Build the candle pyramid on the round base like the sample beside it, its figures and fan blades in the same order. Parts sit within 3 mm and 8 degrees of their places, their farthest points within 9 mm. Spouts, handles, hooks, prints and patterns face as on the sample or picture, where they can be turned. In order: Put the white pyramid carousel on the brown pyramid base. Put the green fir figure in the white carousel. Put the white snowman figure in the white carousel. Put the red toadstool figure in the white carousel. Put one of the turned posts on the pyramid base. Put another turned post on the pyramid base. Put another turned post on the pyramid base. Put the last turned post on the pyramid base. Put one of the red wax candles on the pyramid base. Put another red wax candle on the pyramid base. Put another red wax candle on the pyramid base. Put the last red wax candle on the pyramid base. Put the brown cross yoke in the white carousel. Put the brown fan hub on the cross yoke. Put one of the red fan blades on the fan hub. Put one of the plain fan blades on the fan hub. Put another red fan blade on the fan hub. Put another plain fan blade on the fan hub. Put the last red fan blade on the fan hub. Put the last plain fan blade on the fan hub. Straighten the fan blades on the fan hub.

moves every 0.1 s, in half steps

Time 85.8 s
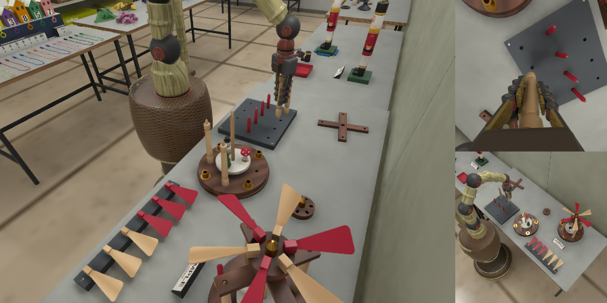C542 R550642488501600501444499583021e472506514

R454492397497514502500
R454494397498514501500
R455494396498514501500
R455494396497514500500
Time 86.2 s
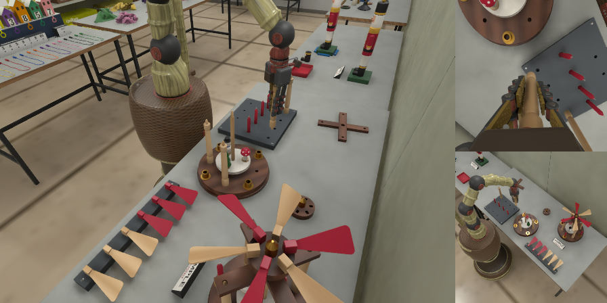C542 R540641466500600502453499588021e469506506

R455494396497514500500
R455494396498514501500
R455496396498514501500
R454502397498514501500
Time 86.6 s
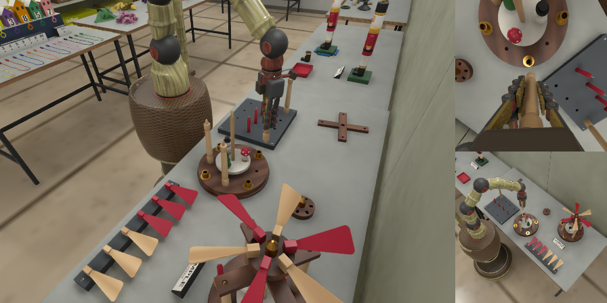C542 R531640444500600502463499593021e467507497

R455512398498514501500
R458528406497516502500
R469548430496514501500
R483558458497510500500
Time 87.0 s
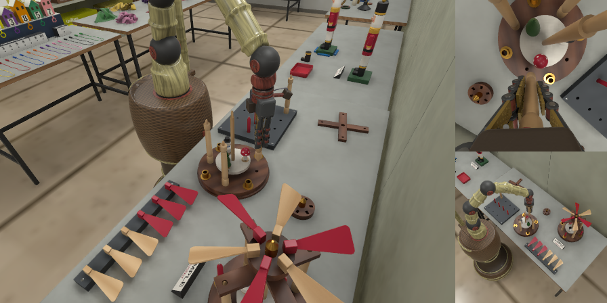C542 R523647424500600501474499596021e468512486

R492540483
hold
R498498504
hold
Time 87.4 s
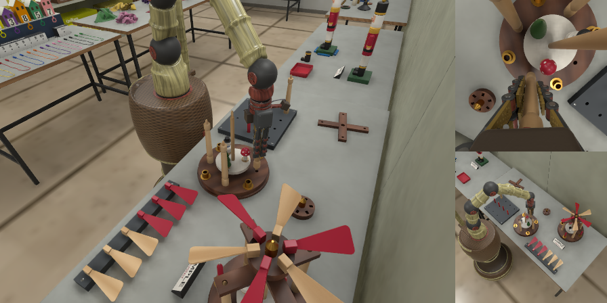C542 R522652422500600501475499597021e470515483

hold
hold
R503496500
hold
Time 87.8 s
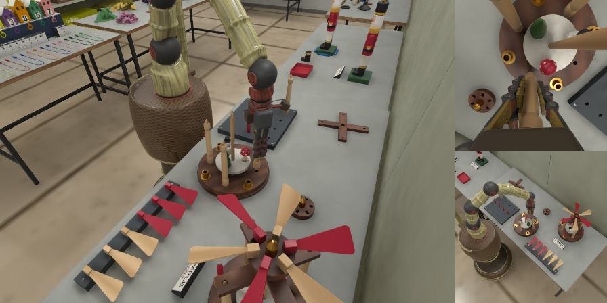C542 R522652422500600501475499597021e470515483

hold
R500496503
hold
hold
R498506504
